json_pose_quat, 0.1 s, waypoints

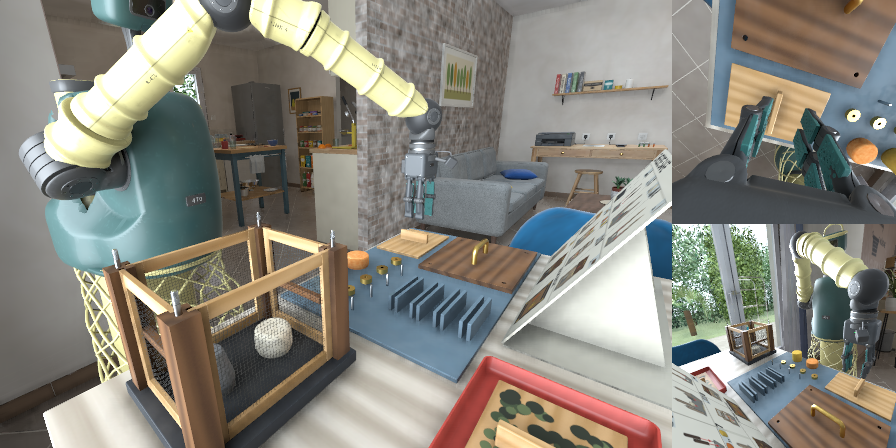R 741 267 111, 0 -1 -100, -19 -98 1, 40. Base. Camera 970 -546 328, -49 82 -29, 86 50 -3
{"arm": {"position": [0.741, 0.267, 0.111], "rotation": [0.004, 0.995, -0.097, 0.001], "gripper": 0.040}, "base": [0.000, 0.000, 0.000]}

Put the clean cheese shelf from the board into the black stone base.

{"arm": {"position": [0.737, 0.283, 0.092], "rotation": [0.002, 0.995, -0.097, 0.001]}}
